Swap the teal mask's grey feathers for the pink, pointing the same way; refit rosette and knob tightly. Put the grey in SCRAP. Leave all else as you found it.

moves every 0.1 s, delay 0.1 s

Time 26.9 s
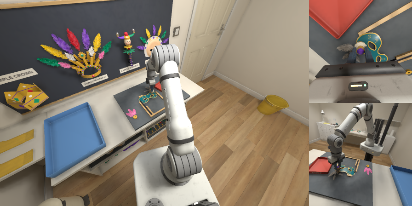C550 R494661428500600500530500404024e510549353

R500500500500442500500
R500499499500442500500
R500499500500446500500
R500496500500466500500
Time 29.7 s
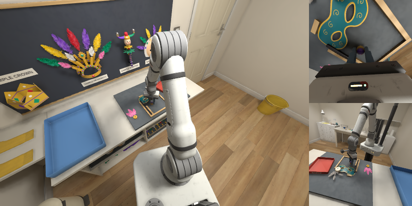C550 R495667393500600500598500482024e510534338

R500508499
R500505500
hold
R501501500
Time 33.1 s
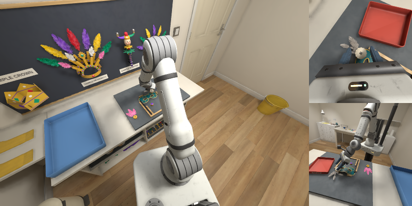C550 R495657430520579558595500467057e503538341

hold
hold
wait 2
R500506499
R500513499
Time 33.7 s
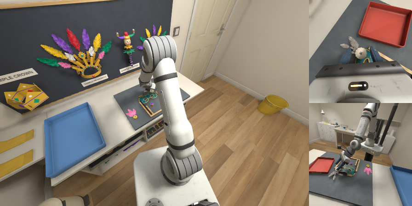C550 R495657430520579559595500467057e503538341

R500514500
R500509500
R500505499
R500504499
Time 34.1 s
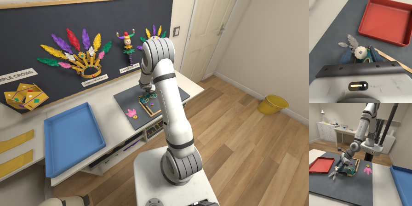C550 R495661430520579559595500468057e502541343

hold
hold
R500499500
R500499500500500500478
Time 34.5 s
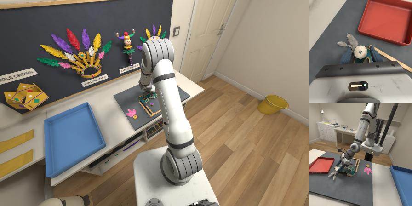C550 R495663430520579559595500468057e502542344

hold
hold
hold
R500500500
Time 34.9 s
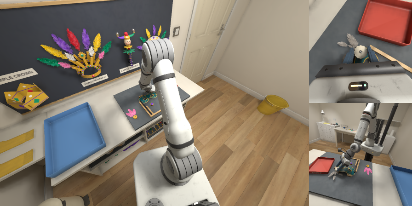C550 R495662430520579558595500468041e502541344

hold
R500500500500500500494
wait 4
R500494500
R500488500
R500485499
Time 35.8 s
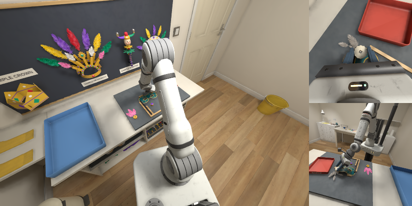C550 R495661430520579559595500468040e502541343

R501486497
R507485487
R514486474
R519490464
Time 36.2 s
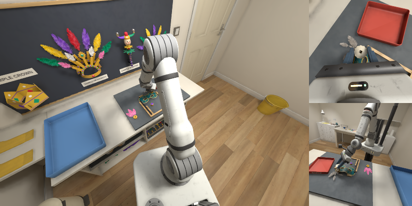C550 R496655426520579559595500468040e504537339

R521497459
R521506458
R520513461
R515520470
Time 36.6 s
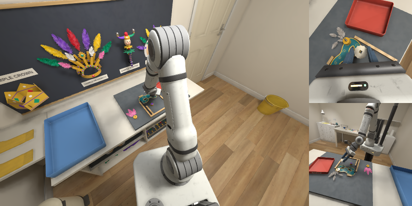C550 R505655409520578559595500468040e508529330

R510525480
R506524488
R504519493
R502514496
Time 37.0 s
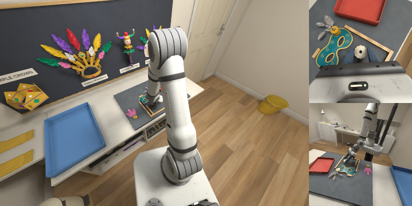C550 R509664401520579558595500467040e508531333

R501511498
R500508499
R501505500
hold
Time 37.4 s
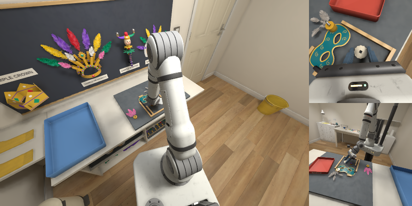C550 R509668400520579558595500467040e507534337

hold
hold
R499500500500500500514
hold
hold
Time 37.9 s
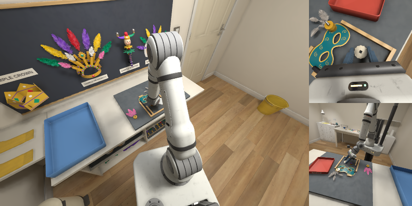C550 R509669401520579558595500467043e507535337

hold
R501499499
R501494499
R500487500500499500491
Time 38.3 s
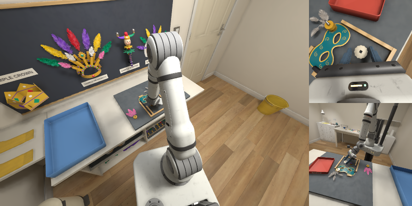C550 R509669401520579558595500467054e507535337

R498476503498494500500
R496468506496489499500
R494469511496485499500
R492475516496483499500
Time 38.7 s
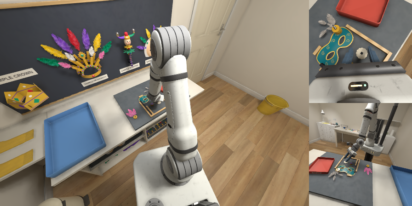C550 R508660402516580558597499475045e511529330

R490484519496482499500
R489489520496483500500
R488494520497483500500
R488497521497482500500
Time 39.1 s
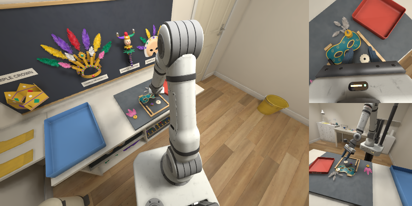C550 R504652409502583555600497500045e515526327

R488499520498482500500
R489500520498482500500
R489501520499482501500
R489502521501482502500
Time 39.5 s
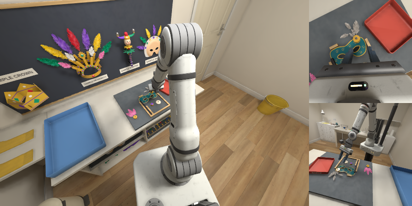C550 R500652417489585551597497526045e517528331

R488504522502483503500
R488507521502483502500
R490510517502486501500
R493510512501490501500
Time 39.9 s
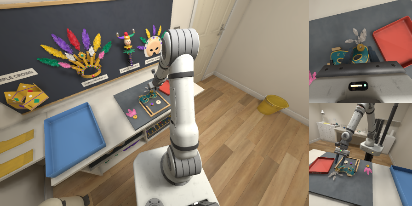C550 R495654426474584547587500549045e518534339

R496506506501495501500
hold
hold
R500499500500500500500
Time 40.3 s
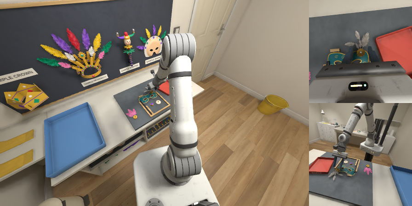C550 R493657430468583546582500557045e519537343

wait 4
R500500500
hold
hold
R500509500
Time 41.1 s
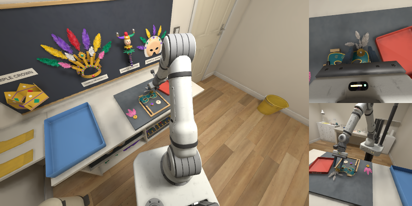C550 R493657430468583546582500557045e519537343

R500517500
R500518500
R500513500
R500508500
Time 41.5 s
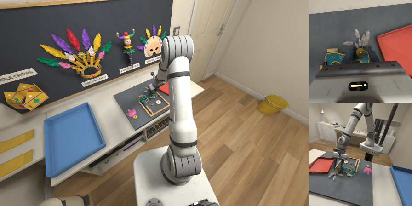C550 R493662430468583546582500557045e518540346

R500505500
R500502500
hold
hold
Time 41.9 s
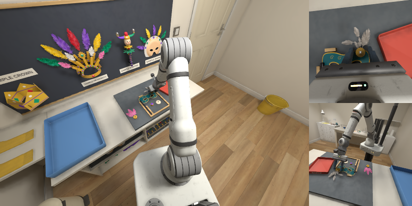C550 R493665430468583546582500557045e518541348

R500500500500500500480
hold
hold
hold
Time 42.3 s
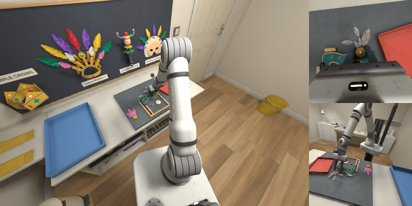C550 R493665430468583546582500557033e518541348

hold
hold
R500500500500500500495
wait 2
R499499499504499503500
R500497499507499506500
R501491500506500505500
